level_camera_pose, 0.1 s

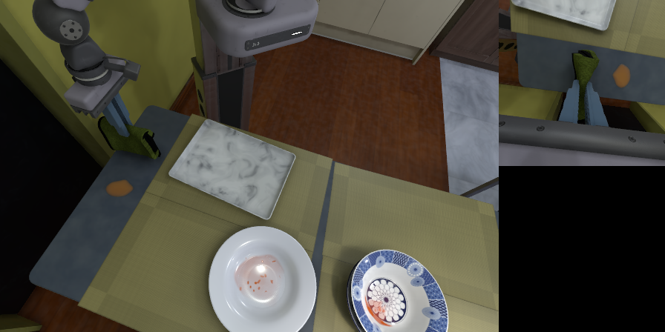R -272 527 383, 0 100 -1, -31 -1 -95, 10. Camera 1395, 6 88 48, 100 -7 0
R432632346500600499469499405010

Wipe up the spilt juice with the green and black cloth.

R432636344500600499468499405006
